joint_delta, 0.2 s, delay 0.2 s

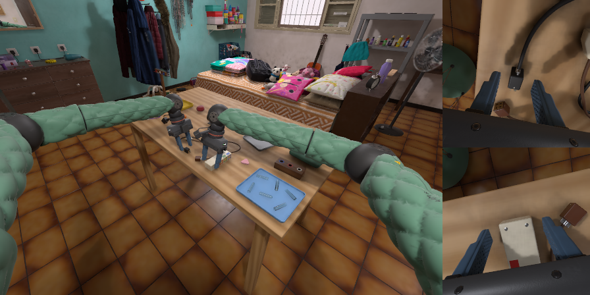R joints 78 11 -84 82 93 -88 -76, 761 186 36, -22 14 -96, 55 84 0, 69. L joints 86 50 -94 85 103 -82 -87, 855 333 34, -13 -22 -97, 86 -51 0, 43. Torso joints 548. Camera 151 21 563, 80 15 -58, 19 -98 0

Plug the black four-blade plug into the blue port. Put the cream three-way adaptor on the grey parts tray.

R493499489499494514499500 L487499498499493513499500 T502
